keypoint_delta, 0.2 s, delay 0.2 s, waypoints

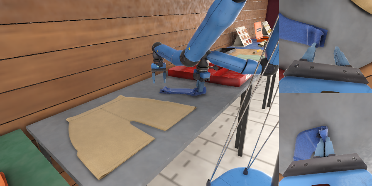R 341 417 1070, -4 99 11, 38 12 -92, 8. L 105 384 1201, 0 100 0, -99 0 15, 60. Base. Camera 458, -3 36 93, 100 8 0

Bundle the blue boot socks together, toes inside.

R477478543505504478508499489 L500500499500500501500500503 B500500500
